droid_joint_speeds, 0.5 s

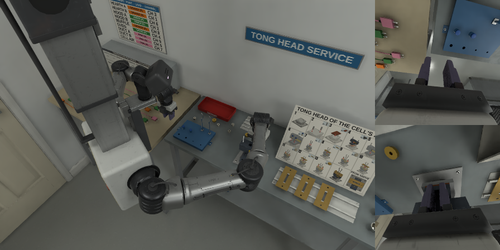R joints 80 18 -86 65 -99 87 21, 644 -101 80, 0 0 -100, 44 -90 0, 12. L joints 80 69 -83 142 -93 92 -81, 325 270 149, 0 0 -100, 44 -90 0, 30. Torso joints 329. Base. Camera -13 -735 1215, 27 62 -74, 87 -48 -8

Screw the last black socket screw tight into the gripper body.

[-0.02, 0.08, 0.00, 0.19, 0.00, 0.01, 0.10, 0.88, 0.00, 0.01, 0.00, 0.01, 0.00, 0.00, 0.00, 0.68, 0.000, 0.000, 0.000, 0.000]
